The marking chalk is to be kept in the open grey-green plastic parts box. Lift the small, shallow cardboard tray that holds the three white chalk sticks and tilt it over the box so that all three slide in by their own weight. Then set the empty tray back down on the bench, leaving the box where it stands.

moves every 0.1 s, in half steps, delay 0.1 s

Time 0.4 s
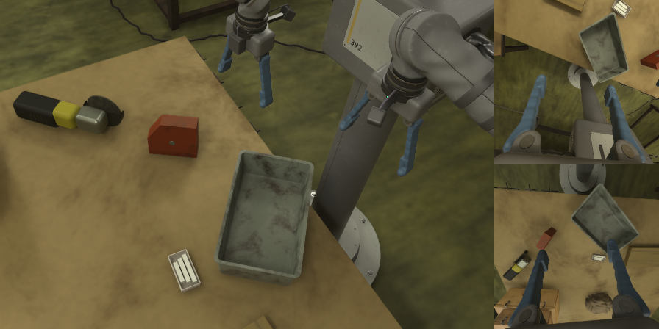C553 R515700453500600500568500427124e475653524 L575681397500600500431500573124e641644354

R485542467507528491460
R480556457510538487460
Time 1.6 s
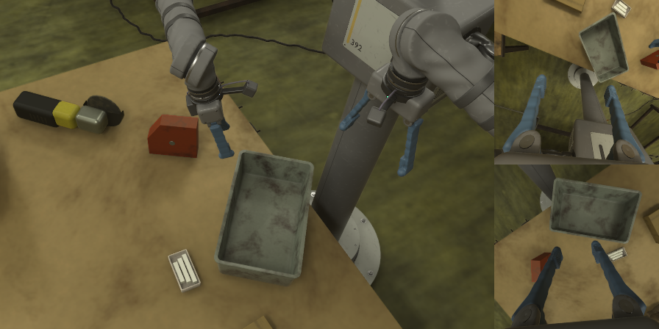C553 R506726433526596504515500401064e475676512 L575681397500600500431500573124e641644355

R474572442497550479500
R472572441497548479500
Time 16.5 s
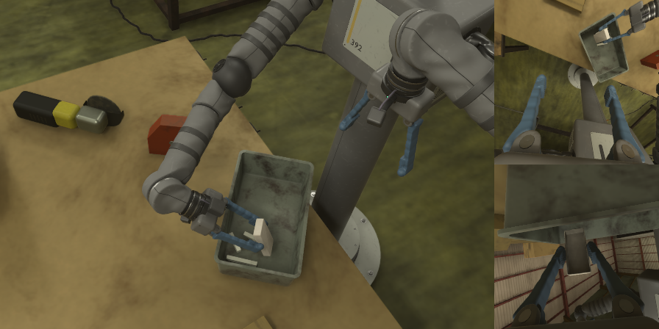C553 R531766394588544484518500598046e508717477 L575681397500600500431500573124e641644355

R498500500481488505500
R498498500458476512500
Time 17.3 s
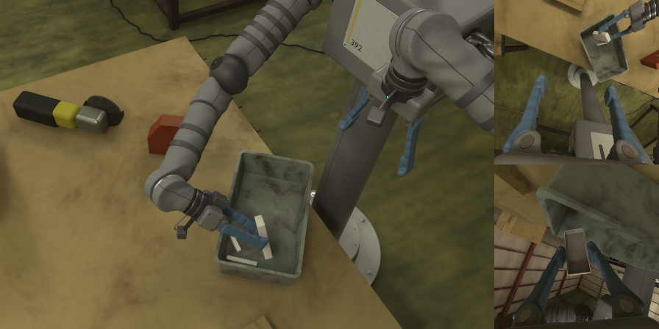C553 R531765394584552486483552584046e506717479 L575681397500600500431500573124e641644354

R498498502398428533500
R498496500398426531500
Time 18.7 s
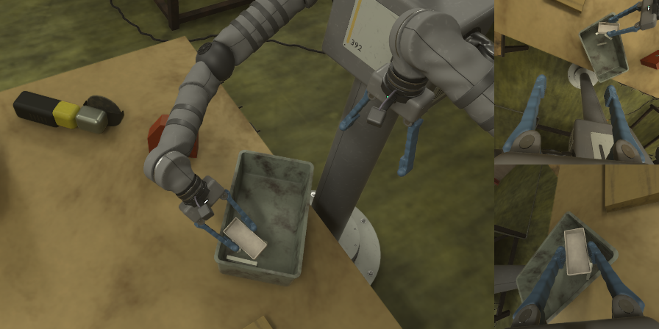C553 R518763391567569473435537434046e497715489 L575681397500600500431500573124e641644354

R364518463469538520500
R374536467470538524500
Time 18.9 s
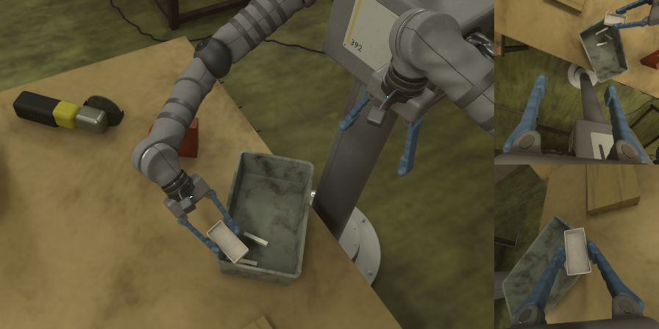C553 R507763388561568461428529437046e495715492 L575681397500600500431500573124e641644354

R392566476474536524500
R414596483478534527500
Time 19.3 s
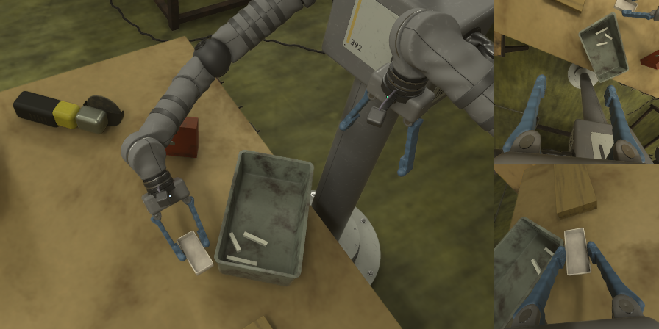C553 R489771384544568441415511449046e496721498 L575681397500600500431500573124e641644355

R478608499
R490588500497508510500
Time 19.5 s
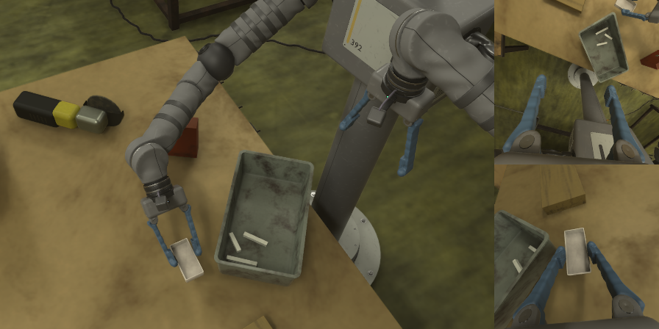C553 R485780383536568436411505454046e499726499 L575681397500600500431500573124e641644354

R496560499
R498540502
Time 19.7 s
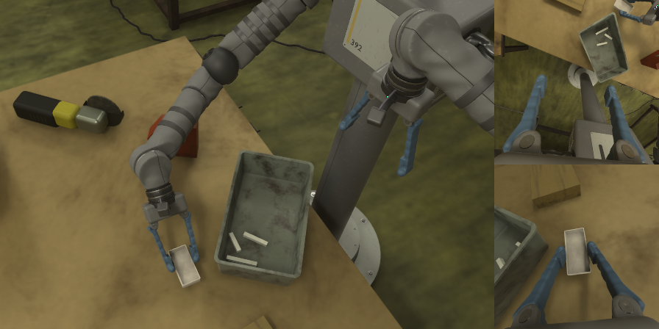C553 R484787383533568435410502457046e501728499 L575681397500600500431500573124e641644354

R500522500
hold
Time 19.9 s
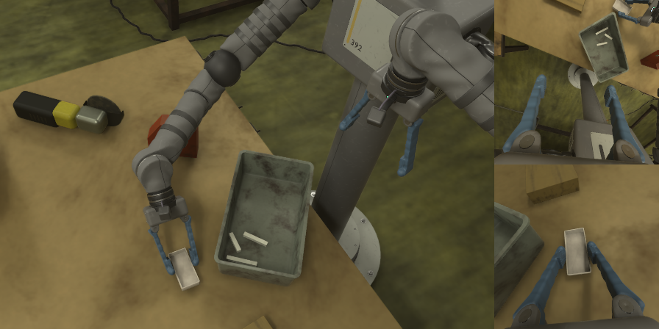C553 R484791383531568434410501457046e503729498 L575681397500600500431500573124e641644355

hold
hold
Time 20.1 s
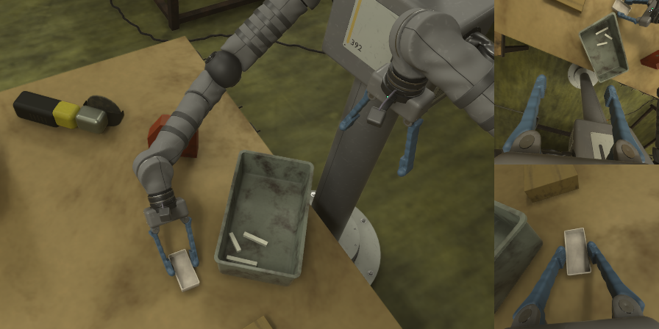C553 R484792383531568434409500457046e503730498 L575681397500600500431500573124e641644354

hold
hold
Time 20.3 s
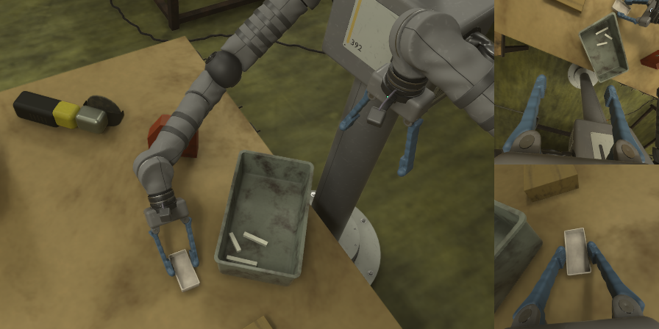C553 R484792383531569434409500458046e503730498 L575681397500600500431500573124e641644354

R500500500500500500516
hold
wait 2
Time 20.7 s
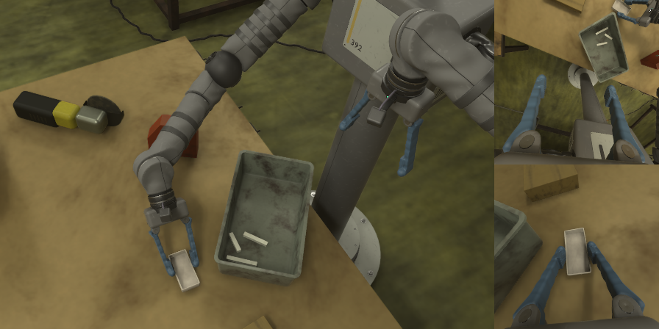C553 R484792383531569434409500458046e503730498 L575681397500600500431500573124e641644355

hold
hold
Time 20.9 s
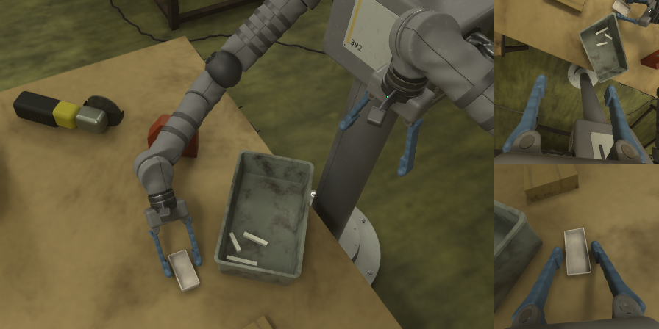C553 R484792383531569434409500458062e503730498 L575681397500600500431500573124e641644355

R500492500500500500540
R500480502500500500540
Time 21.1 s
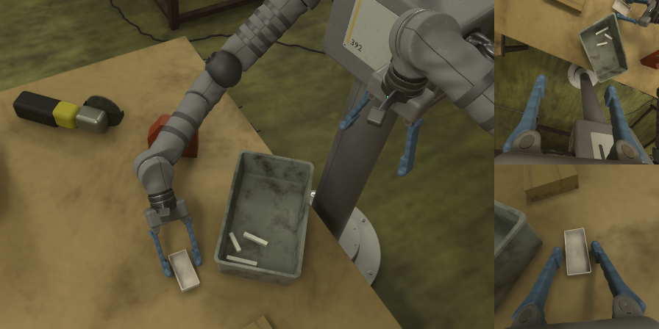C553 R484792383531569434409500458067e503730498 L575681397500600500431500573124e641644355

R497454506500500500540
R494424513498500500522
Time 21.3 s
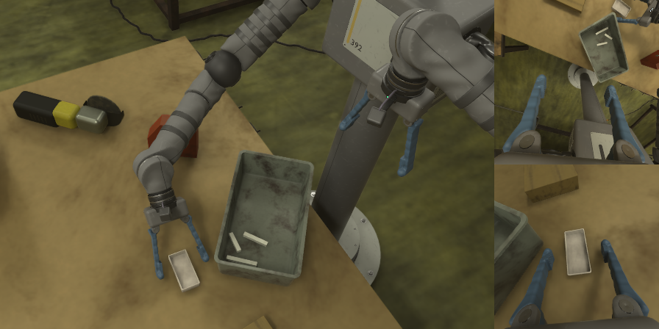C553 R484792383531569434409500458102e503730498 L575681397500600500431500573124e641644355

R488396525
R480380539
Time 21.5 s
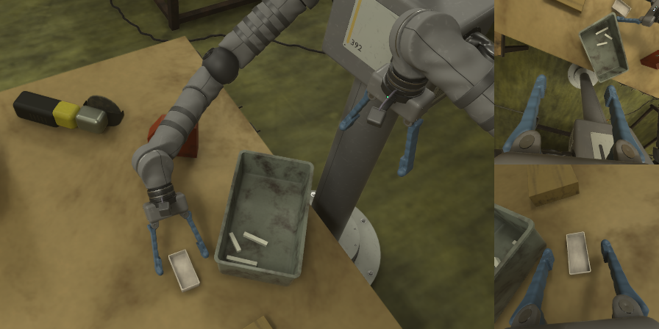C553 R484785384531568434409500458102e501729501 L575681397500600500431500573124e641644355

R476374549e450472565
R476376555e452468562
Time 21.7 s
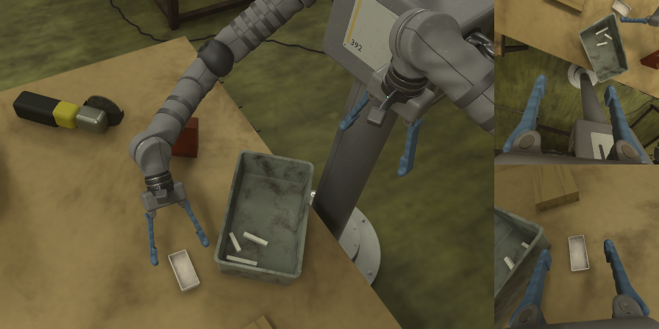C553 R482776387530568433409500458123e497728505 L575681397500600500431500573124e641644355

R478392549e460470553
R482416540e470474538
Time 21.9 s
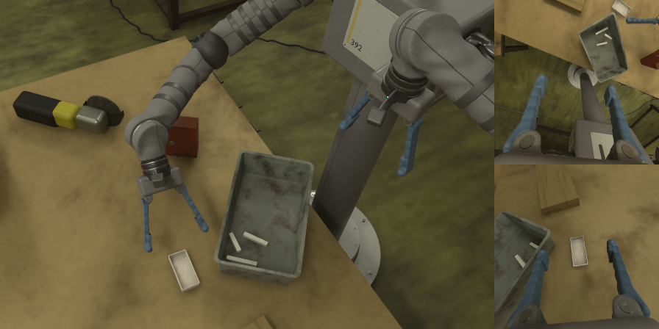C553 R480766391530568433409500458124e494726511 L575681397500600500431500573124e641644354

R488444526
hold
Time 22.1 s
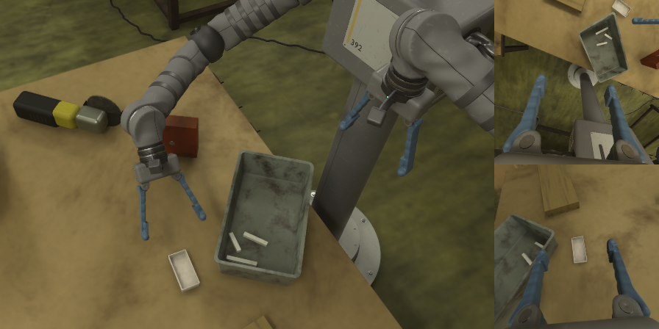C553 R479761394530568433409500458124e491723514 L575681397500600500431500573124e641644354

hold
hold
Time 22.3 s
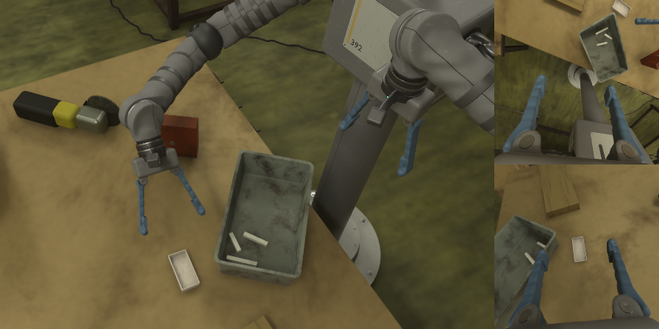C553 R478758396531568433409500458124e490722516 L575681397500600500431500573124e641644355

hold
hold
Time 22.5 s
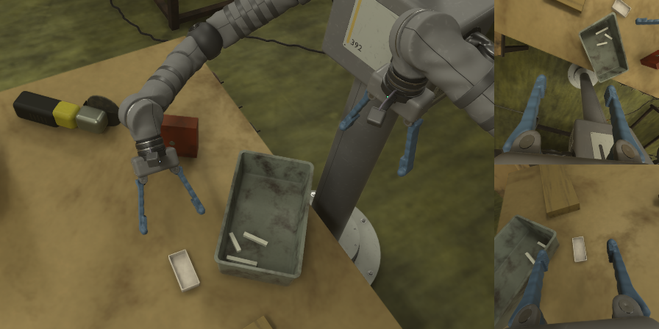C553 R478757396531568434409500458124e489722516 L575681397500600500431500573124e641644355

hold
R500500500
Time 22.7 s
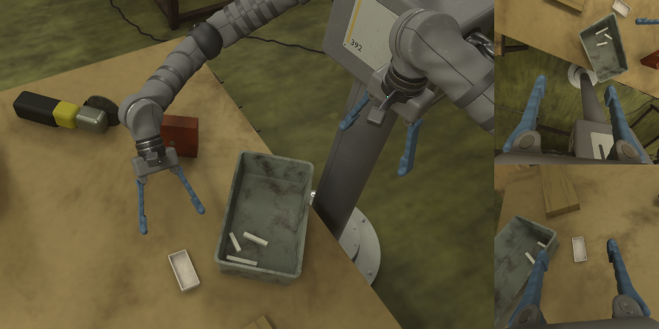C553 R478757396531568434409500458124e489722516 L575681397500600500431500573124e641644354

hold
hold
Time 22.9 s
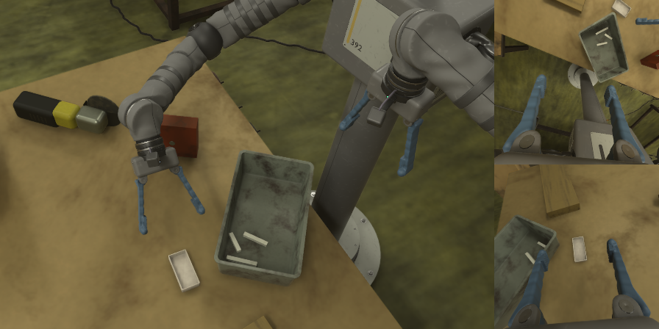C553 R478757396531568434409500458124e489722516 L575681397500600500431500573124e641644354

hold
hold
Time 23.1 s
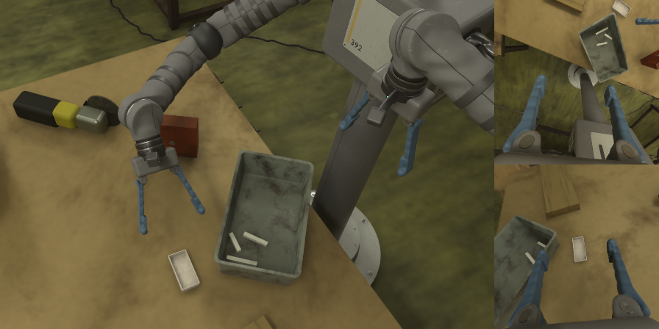C553 R478757396531568434409500458124e489722516 L575681397500600500431500573124e641644354

done
